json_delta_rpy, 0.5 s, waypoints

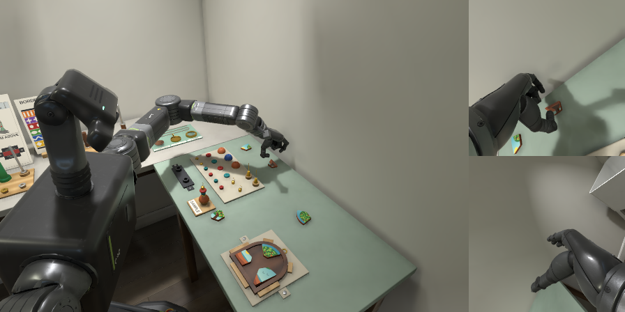R 476 -324 259, 55 83 9, 83 -56 0, 96, tips 15 -12 123, 21 106 124, 4 106 125, -13 107 122, -28 104 102. L 546 466 58, 6 2 -100, -92 -40 -6, 28, tips 16 -17 106, 16 -77 108, 6 -44 74, -10 -40 66, -21 -39 59. Base. Camera 357 -440 678, 3 83 -56, 100 -5 -2

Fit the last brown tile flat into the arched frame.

{"right": {"position": {"x": -0.3, "y": 0.4, "z": 0.5}, "rotation": {"roll": 0.0, "pitch": -0.1, "yaw": 0.0}}, "left": {"position": {"x": -3.1, "y": 13.7, "z": -41.6}, "rotation": {"roll": -1.5, "pitch": 3.0, "yaw": 1.6}, "thumb": {"thumb_x": 0.1, "thumb_y": 0.1, "thumb_z": 0.0}, "index": {"index_x": -0.3, "index_y": -0.1, "index_z": 0.0}, "middle": {"middle_x": 0.0, "middle_y": 0.0, "middle_z": 0.1}, "ring": {"ring_x": 0.0, "ring_y": 0.0, "ring_z": 0.1}, "little": {"little_x": 0.5, "little_y": -0.1, "little_z": 0.1}}}
